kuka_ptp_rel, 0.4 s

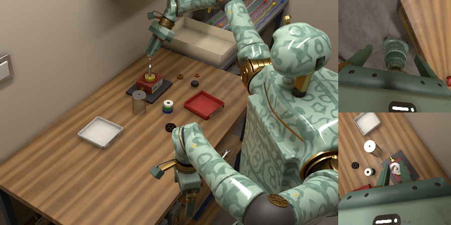R joints 7 118 -55 68 -12 68 -117, 340 -694 203, 53 24 -81, 41 -91 -1, 25. L joints 124 31 -106 115 138 -94 108, 399 101 237, 0 0 -100, 0 -100 0, 110. Torso joints 333. Base. Camera 628 762 1118, -20 -74 -64, -97 22 4

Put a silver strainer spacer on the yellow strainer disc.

R: PTP_REL {A1 -0.19, A2 -1.94, A3 0.20, A4 -0.17, A5 -0.10, A6 -1.73, A7 -0.05}
R: GRIP(13.3)
